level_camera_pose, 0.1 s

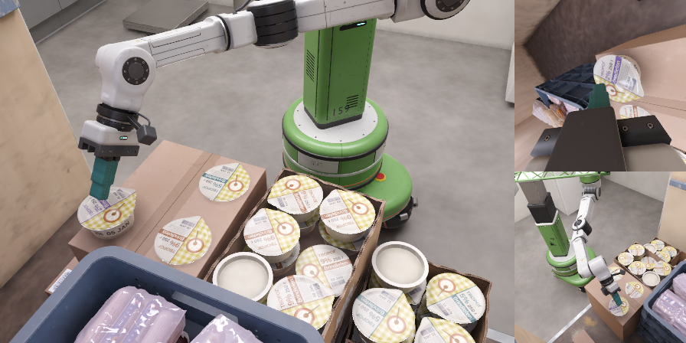R -312 562 541, -33 79 -53, 41 62 67, 0. Camera 1036, -4 70 71, 100 6 0
R422641385467579447541562567000

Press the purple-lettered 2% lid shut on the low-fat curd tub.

R422642385467579447541562567000
